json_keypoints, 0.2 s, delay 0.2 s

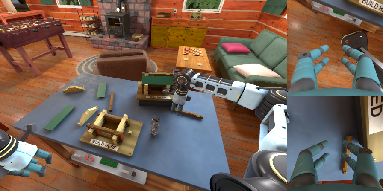R 462 -378 65, 0 0 -100, 73 -68 0, 31, tips 19 -24 131, 19 24 131, -19 24 131, -19 -23 131. L 381 243 140, 0 0 -100, -37 -93 0, 31, tips 18 24 131, 19 -23 131, -19 -24 131, -19 24 131. Base. Head -23 42. Camera 130 -33 573, 68 -29 -67, -39 -92 0
{"right": {"points": [461.2, -378.5, 184.6, 442.7, -360.6, 64.6, 480.3, -395.3, 64.6], "thumb": [18.6, -23.6, 131.1], "index": [18.6, 23.7, 131.1], "middle": [-18.6, 23.5, 130.9], "ring": [-18.6, -23.4, 131.0]}, "left": {"points": [380.3, 243.3, 259.8, 371.2, 219.4, 139.8, 390.2, 266.9, 139.8], "thumb": [18.5, 23.9, 131.3], "index": [18.6, -23.5, 131.0], "middle": [-18.6, -23.9, 130.9], "ring": [-18.6, 23.7, 130.6]}, "base": [0.0, 0.0, 0.000], "head": [-0.401, 0.732]}

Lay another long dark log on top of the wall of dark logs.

{"right": {"points": [444.8, -455.2, 183.3, 426.5, -438.0, 63.3, 463.4, -472.9, 63.4], "thumb": [18.7, -23.7, 131.1], "index": [18.6, 23.4, 131.1], "middle": [-18.6, 23.2, 130.9], "ring": [-18.6, -23.5, 130.9]}, "left": {"points": [380.4, 243.2, 259.8, 371.1, 219.2, 139.8, 390.3, 267.0, 139.9], "thumb": [18.5, 24.0, 130.9], "index": [18.6, -23.8, 130.6], "middle": [-18.6, -23.6, 130.8], "ring": [-18.6, 24.6, 130.6]}, "base": [0.1, -0.2, 0.000]}
